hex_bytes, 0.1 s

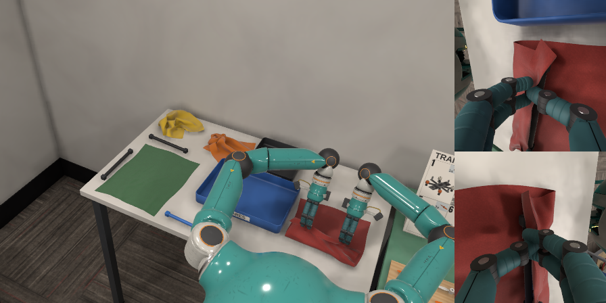R 441 1119 922, -24 86 -45, -42 -51 -75, 0, tips 0 3 140, 12 -1 144, -12 -2 143. L 323 1116 983, -23 86 -45, 40 51 77, 0, tips 0 4 141, 12 -5 144, -12 -5 144. Base. Camera 1163, 3 64 77, 100 -5 0

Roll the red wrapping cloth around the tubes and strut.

7FE7E87FF7C1809800FF080080080080080080080080080080281E7FC8247F7805FFF800800800800800800800800800800800800
